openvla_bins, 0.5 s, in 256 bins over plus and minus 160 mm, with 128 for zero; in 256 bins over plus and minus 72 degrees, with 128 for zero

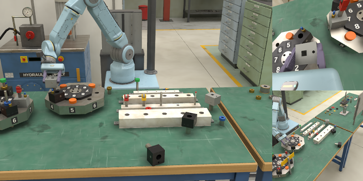R -419 -47 1402, 3 84 -54, -100 0 -5, 53. Base. Camera 655, 0 -92 -40

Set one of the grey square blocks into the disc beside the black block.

128 137 132 128 128 128 142 128 128 128
